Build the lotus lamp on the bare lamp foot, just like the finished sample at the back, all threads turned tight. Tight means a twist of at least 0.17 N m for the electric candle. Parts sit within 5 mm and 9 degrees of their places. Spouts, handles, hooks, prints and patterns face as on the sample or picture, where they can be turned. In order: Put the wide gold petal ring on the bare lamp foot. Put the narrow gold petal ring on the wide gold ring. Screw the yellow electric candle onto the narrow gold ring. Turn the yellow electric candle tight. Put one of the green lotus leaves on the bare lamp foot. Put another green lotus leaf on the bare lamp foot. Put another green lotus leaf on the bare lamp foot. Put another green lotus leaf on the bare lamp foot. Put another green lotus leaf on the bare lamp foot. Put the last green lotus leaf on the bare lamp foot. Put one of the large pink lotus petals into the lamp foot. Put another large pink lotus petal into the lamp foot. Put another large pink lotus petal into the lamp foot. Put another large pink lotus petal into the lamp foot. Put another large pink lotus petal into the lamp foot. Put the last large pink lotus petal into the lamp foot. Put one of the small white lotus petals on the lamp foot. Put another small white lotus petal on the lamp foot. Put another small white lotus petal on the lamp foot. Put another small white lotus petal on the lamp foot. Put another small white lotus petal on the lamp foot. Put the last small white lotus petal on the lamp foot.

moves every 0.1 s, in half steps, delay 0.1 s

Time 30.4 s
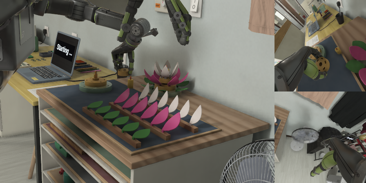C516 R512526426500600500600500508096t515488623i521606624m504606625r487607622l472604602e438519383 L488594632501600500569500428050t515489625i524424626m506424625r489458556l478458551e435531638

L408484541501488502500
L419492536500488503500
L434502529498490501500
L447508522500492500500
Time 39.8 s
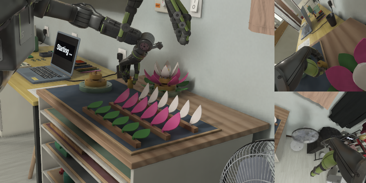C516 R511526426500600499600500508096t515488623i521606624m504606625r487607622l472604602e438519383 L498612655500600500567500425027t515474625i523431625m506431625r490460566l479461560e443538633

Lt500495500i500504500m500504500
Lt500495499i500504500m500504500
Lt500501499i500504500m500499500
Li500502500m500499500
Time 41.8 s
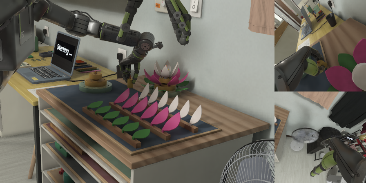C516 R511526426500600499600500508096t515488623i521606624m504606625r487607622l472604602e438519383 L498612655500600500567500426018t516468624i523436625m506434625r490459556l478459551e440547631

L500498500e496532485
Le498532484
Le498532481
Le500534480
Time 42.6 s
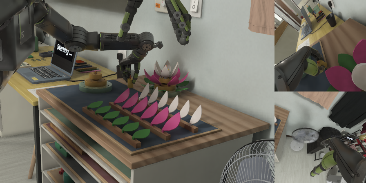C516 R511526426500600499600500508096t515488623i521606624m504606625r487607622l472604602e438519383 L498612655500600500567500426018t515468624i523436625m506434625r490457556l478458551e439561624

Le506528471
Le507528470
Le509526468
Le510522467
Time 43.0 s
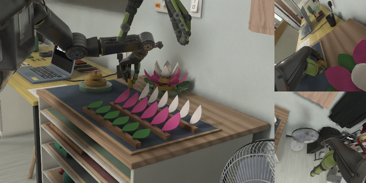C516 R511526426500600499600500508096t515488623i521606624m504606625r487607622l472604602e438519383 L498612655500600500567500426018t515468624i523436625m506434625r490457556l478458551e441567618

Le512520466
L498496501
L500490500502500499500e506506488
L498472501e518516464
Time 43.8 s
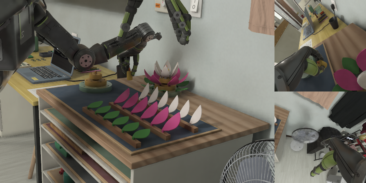C516 R512526426500600499600500508096t515488623i521606624m504606625r487607622l472604602e438519383 L496601654501600499569499427018t515468624i524437625m506434625r490457556l478458551e449575600

L439464486501478502500e528504437
L425474484501472502500e520504440
L414476482501468502500e518500444
L413476480500466500500e517498452
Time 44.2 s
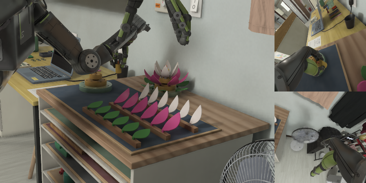C516 R511526426500600499600500508096t515488623i521606624m504606625r487607622l472604602e438519383 L481593651501600500581499441017t515468624i523437625m506434625r490457556l478458551e455576585

L417476482500468500500e515496464
L428478484501472502500e512494476
L442482489501476502500e510494483
L457488492500482500500e506496491
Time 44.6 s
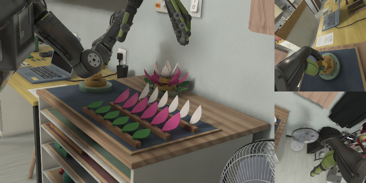C516 R511526426500600500600500508096t515488623i521606624m504606625r487607622l472604602e438519383 L464589647500600500592500461017t515468624i523437625m506434625r490457556l478458551e458575576

L469496496500488500500e502498493
L482500499e504496492
L493502500e507494492
L498502501e506496495
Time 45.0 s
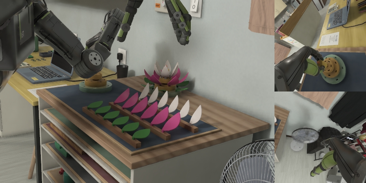C516 R511526426500600500600500508096t515488623i521606624m504606625r487607622l472604602e438519383 L459588646500600500595500468017t515468624i523437625m506435625r490457556l478458551e459575574

hold
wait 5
L497500502
hold
L497500502
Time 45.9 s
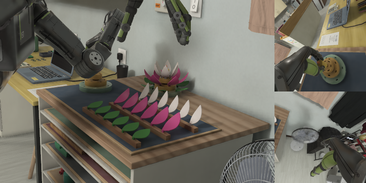C516 R512526426500600500600500508096t515488623i521606624m504606625r487607622l472604602e439519383 L459589646500600500595500468017t515468624i523437625m506435625r490457556l478458551e460574574

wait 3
L498502501
L497506502
L496508501
L496506501
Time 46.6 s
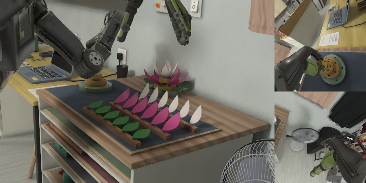C516 R511526426500600500600500508096t515488623i521606624m504606625r487607622l472604602e439519383 L459590646500600500595500468017t515468624i523437625m506435625r490457556l478458551e459575574

L496506501
L498506501e489508506
L498506501e488508507
L498508501
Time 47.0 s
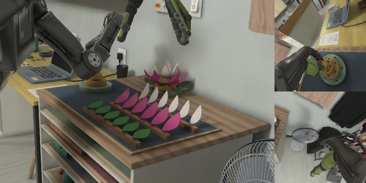C516 R512526426500600500600500508096t515488623i521606624m504606625r487607622l472604602e438519383 L459591646500600500595500468017t515468624i523437625m506435625r490457556l478458551e458576574

L498508501
L498506501
hold
hold
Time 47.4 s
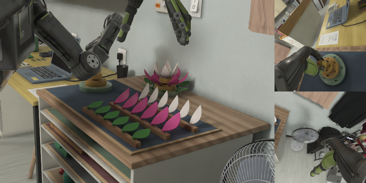C516 R511526426500600499600500508096t515488623i521606624m504606625r487607622l472604602e438519383 L459593646500600500595500468017t515468624i523437625m506435625r490457556l478458551e457577574

hold
L497500502
hold
L497502502
L497506502500504500500
L497508502500520500500t504473489i498512495
L497508502500538500500
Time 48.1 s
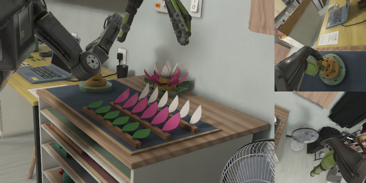C516 R511526426500600500600500508096t515488623i521606624m504606625r487607622l472604602e438519382 L459594646500600501594500467017t515469624i523438625m506435624r490457556l478458551e457577573

L497508502498564501500
L497508502498584501500
R498496504 L498506504500594500500
L498506504500596500500
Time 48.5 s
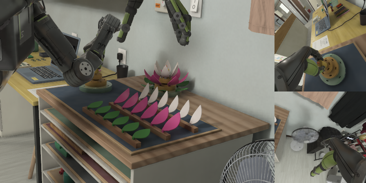C516 R511527425500600500600500508096t515488623i521606624m504606625r487607622l472604602e438519383 L459594646500600500571500430017t516469624i523438624m506436624r490457556l478458551e450583568

L498508504501596502500
L498508504501596502500
L498506504500596500500t502472490m500511496
L498508507502596499500
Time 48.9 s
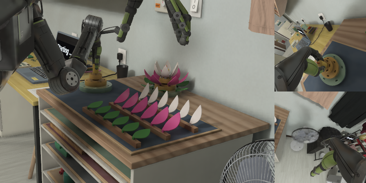C516 R511526425500600500600500508096t515488623i521606624m504606625r487607622l472604602e439519383 L459594645500600499507499400017t516470624i523438624m506436624r490457556l478458551e438590566

L499508506503596500500
L499506506501594502500
L499508506501596502500
L499508506502596499500t500471489i499510497m500509496
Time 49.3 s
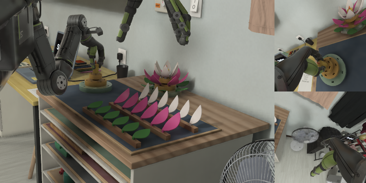C516 R511526425500600500600500508096t515488623i521606624m504606625r487607622l472604602e439519383 L458594645500600499440499420018t517470625i523439624m506437624r490457556l478458551e425595576

L499506506500596500500
L500506507500596500500
L502508506500596500500
L502508506502596499500
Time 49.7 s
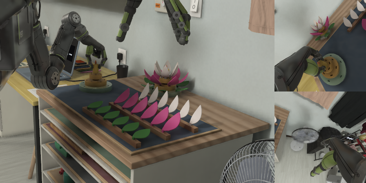C516 R511526426500600500600500508096t515488623i521606624m504606625r487607622l472604602e439519383 L458594645499600500402499479018t518470625i524438624m507437624r490457556l478458551e415593592

L502506506499596498500
L502506506500596500500t498472489
L504508505500594500500
L504508505499594498500
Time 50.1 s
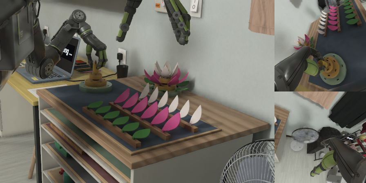C516 R511526426500600500600500508096t515488623i521606624m504606625r487607622l472604602e439519383 L458594645499600501413499549018t518469624i524438625m507436624r490457556l478458551e404585610

L505506504497596500500
L505506504498596501500
L505508504499594498500
L506508501499594498500
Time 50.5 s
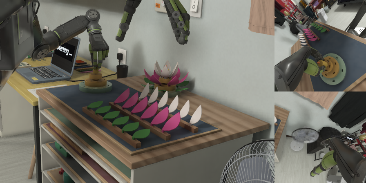C516 R511526426500600500600500508096t515488623i521606624m504606625r487607622l472604602e439519383 L458594646499600501467499594018t518469624i524437625m507436624r490457556l478458551e398568629

L506506501498594501500
L506508501498594501500
L503508500497582500500t497473490i498513496m499511496
L500506500497562500500
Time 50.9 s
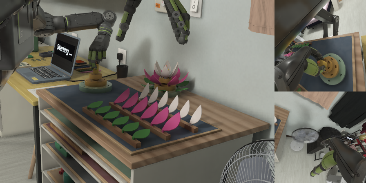C516 R511526426500600499600500508096t515488623i521606624m504606625r487607622l472604602e439519383 L458594646499600501537499593017t517468624i524437625m507435624r490457556l478458551e404548641

L500506500499540498500
L502506499499518498500
hold
hold
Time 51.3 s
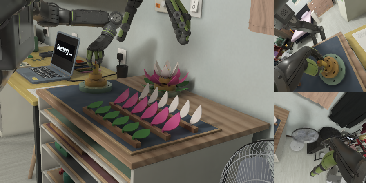C516 R511526426500600499600500508096t515488623i521606624m504606625r487607622l472604602e439519383 L458594646500600500564500577017t515468624i525437625m506434625r490457556l478458551e407540643

hold
L500498500t501474490m499513495
hold
hold
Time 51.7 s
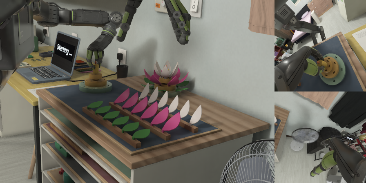C516 R511526426500600499600500508096t515488623i521606624m504606625r487607622l472604602e439519383 L458594646500600500564500577017t514468624i525438625m506434625r490457556l478458551e407540643

hold
L499498498
hold
hold
hold
Lt503474490m500514495
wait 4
Le501484504
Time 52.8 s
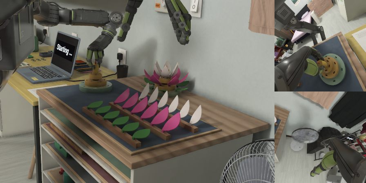C516 R511526426500600499600500508096t515488623i521606624m504606625r487607622l472604602e439519383 L458594646500600500564500577017t515468624i525438625m506434625r490457556l478458551e407539643

Le500472507
Le500466507
L497498500e502470506
Le504476505
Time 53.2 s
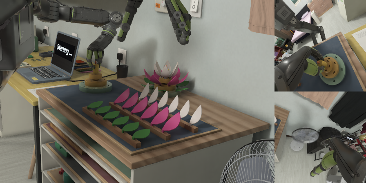C516 R511526426500600499600500508096t515488623i521606624m504606625r487607622l472604602e439519383 L458594646500600500564500576017t515468624i525438625m506434625r490457556l478458551e407534645

Le502480503
Le502480503
Lt504474489i497513495
L497500500e504486502
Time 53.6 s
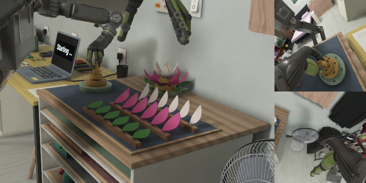C516 R512526426500600499600500508096t515488623i521606624m504606625r487607622l472604602e438519383 L458594646500600500565500576017t515468624i525438625m506434625r490457556l478458551e408530645

Le504484502
L497500500e505482504
Le501486502
hold
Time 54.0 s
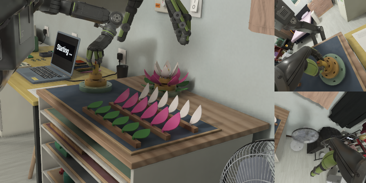C516 R512526426500600499600500508096t515488623i521606624m504606625r487607622l472604602e439519383 L458594646500600500565500576017t515469624i524438625m506435625r490457556l478458551e408526646

Le501492502
L496500498
Le506488501
Re502500499 L496500498498500501500e506486501
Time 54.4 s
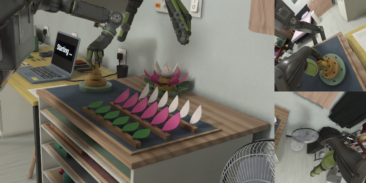C516 R512526426500600499600500508096t515488623i521606624m504606625r487607622l472604602e439519383 L458594646501600500565499576017t515469624i524438624m506435625r490457556l478458551e409524646

Le507484502
hold
L498504497500498500500t502486496i499506498m500506498
L498508497t500501500i500501500m500501500
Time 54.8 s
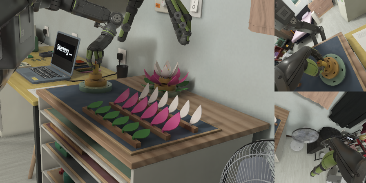C516 R512526426500600499600500508096t515488623i521606624m504606625r487607622l472604602e439519383 L458594646500600500565500576017t515469624i524438624m506436625r490457556l478458551e409522646

L500510497500496500500t500502500i500498500m500498500
Re502500499 L500510497500494500500t500503500i500495500m500495500e506496501
L500506497500484500500t500508500i500490500m500491500r500501502l500501501
L500498500500468500500t500508500i500491501m500493501r501503503l501502505
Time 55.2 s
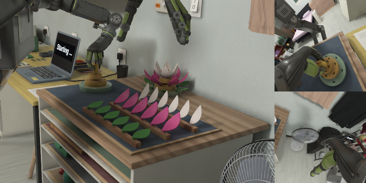C516 R511526426500600499600500508096t515488623i521606624m504606625r487607622l472604602e439519383 L458595646500600500562500578023t515473624i524436624m506433625r490457556l478458551e410522646

L497496500500442500500t500505500i500495501m500497501r500502506l500501503
L496496498500414500500r500501504l501502504
L496496498500400500500l501502503e429490498
Re500498500 L497496500500394500500t500499500r500500502l501501503e416490495
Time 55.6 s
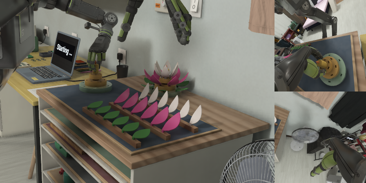C516 R512526426500600499600500508096t515488623i521606624m504606625r487607622l472604602e439519383 L458595646500600500524500597038t515480624i524428625m506427626r490460561l478460555e403520646

L499496498500392500500r500500502
L500494497500392500500i500499500r500500502l500500502
L498496497500392500500r500500502e409486478
L499498498500392500500r500500502
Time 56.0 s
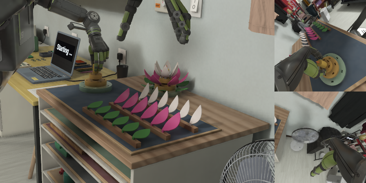C516 R511526426500600499600500508096t515488623i521606624m504606625r487607622l472604602e439519383 L458595646499600500446500584037t515479624i524428625m506427626r490460564l479461558e385517644

L500498497502406499500
L499498498503430500500r500500501
L502496499502446499500
L502498499500450500500
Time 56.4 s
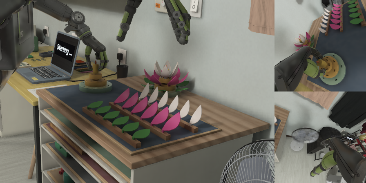C516 R511526426500600499600500508096t515488623i521606624m504606625r487607622l472604602e438519383 L458595646499600500405499530037t515479624i524427625m506427626r490460566l479461559e372511640

L500498500500452500500e506456495
L499498498500458500500e508468497
L499498498500464500500e498488497
L500498500500464500500e488510497
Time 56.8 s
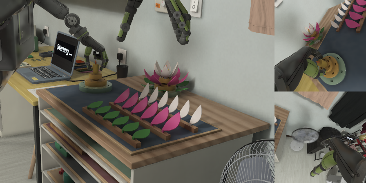C516 R511526426500600499600500508096t515488623i521606624m504606625r487607622l472604602e438519383 L458595646500600500400500496037t515479624i524427625m506427626r490460566l479461559e373503639

L500500500500464500500e478532497
L498498501500464500500
L501498502500460500500
L500500500501442502500
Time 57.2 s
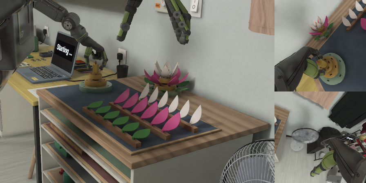C516 R511526426500600499600500508096t515488623i521606624m504606625r487607622l472604602e438518383 L458595646500600499405500470037t515479624i524427625m506427626r490460566l479461559e369508638

L500500500501424502500
L501498502502410499500
L501498502503400500500
L500498500501394502500
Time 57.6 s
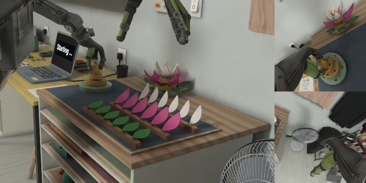C516 R511526426500600499600500508096t515488623i521606624m504606625r487607622l472604602e438518383 L458595646500600499434499425037t515479624i524427625m506427626r490460566l479461559e372515640

L500500500501392502500
L500500500501392502500
L499500498500392503500
L499498498500392503500
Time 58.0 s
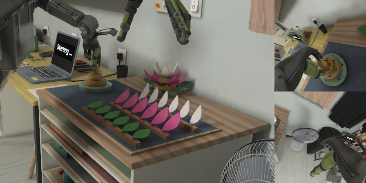C516 R511526426500600499600500508096t515488623i521606624m504606625r487607622l472604602e438518383 L458595646501600500509500400037t515479624i524427625m506427626r490460566l479461559e392520646

L499498498500392503500
L498500497498406501500e560500500
Re503502500 L498500497498432501500
L499498498500458500500
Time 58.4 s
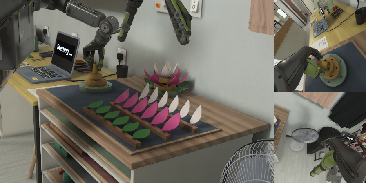C516 R512526426500600499600500508096t515488623i521606624m504606625r487607622l472604602e438518382 L458595646500600500577500436037t515479624i524427625m506427626r490460566l479461559e409521646

L499498498500482500500
hold
hold
hold
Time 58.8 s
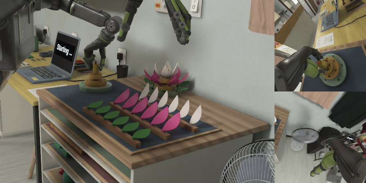C516 R511526426500600499600500508096t515488623i521606624m504606625r487607622l472604602e438519383 L459595646500600500588500452037t515479624i524427625m506427626r490460566l479461559e411522646

hold
hold
L496498498
hold
hold
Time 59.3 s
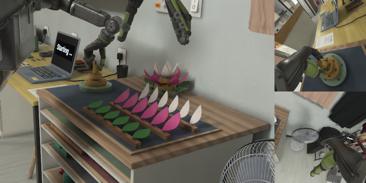C516 R512526426500600499600500508096t515488623i521606624m504606625r487607622l472604602e439519383 L458595646500600500587500451037t515479624i524427625m506427626r490460566l479461559e411522646

hold
Lt500495500i500505500m500506500
hold
Li500506500m500506500
Lt500496500i500506500m500506500
Lt500496500i500506500m500506500
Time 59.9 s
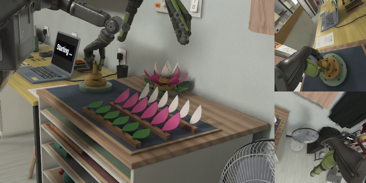C516 R512526426500600499600500508096t515488623i521606624m504606625r487607622l472604602e439519383 L458595646500600500587500451027t515475624i524432626m506433626r490460566l479461559e411522646

Lt500501500i500506500m500506500
Li500506500m500501500
Lt500494499i499503499m500504498
Lt501481495i498506497m499508496r500500498l500499498
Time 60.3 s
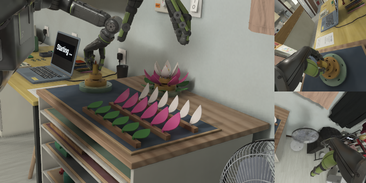C516 R512526426500600499600500508096t515488623i521606624m504606625r487607622l472604602e439519383 L458595646500600500587500452022t515475625i524438626m506438626r490460566l479461559e411522646

Lt502476493i498508496m499510495r500500497l501500497
Lr500500497l501499497
Lt502479494i499510497m500510496r500500497l501499497
Lt502480494r500500497
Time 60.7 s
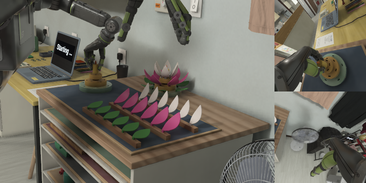C516 R512526426500600499600500508096t515488623i521606624m504606625r487607622l472604602e438519383 L459595646500600500587500451019t515472624i524438625m506439625r490460563l479461556e411522646

Lr500500497l500500498
Lr500500497l500500498
hold
Lr500499498l500499498
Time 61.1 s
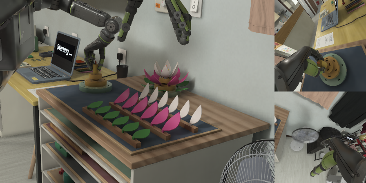C516 R512526426500600499600500508096t515488623i521606624m504606625r487607622l472604602e438519383 L458595646500600500587500451018t515472624i524438625m506439625r490460559l479460553e411522646

hold
L498502501500502500500
L498504501500512500500r500499499l500499499
L497506500500530500500t502478493
L497508500500552500500t503475492i498511496m499512495r499499499
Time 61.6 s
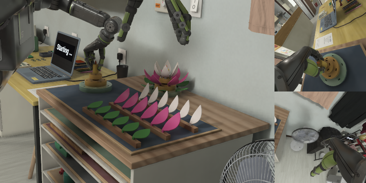C516 R511526426500600500600500508096t515488623i521606624m504606625r487607622l472604602e438519383 L458595646500600500584500446018t515472624i524439625m506439625r490459557l478459551e411522646

L498506501498576501500t503473490i497513495m499513494r499499499
L498506501497590500500t503472490i497514495m499514494
L497506500499592498500r500499499
L497508500499594498500
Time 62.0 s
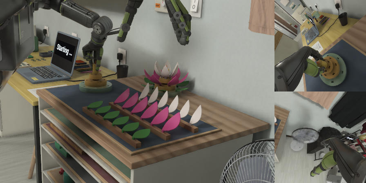C516 R511526426500600500600500508096t515488623i521606624m504606625r487607622l472604602e439519383 L459595646500600500541500409018t515472624i523439625m505439625r490458556l478458551e403521646

L497508500500594500500
L497506500500594500500
L497506500498594501500
L497508500498594501500
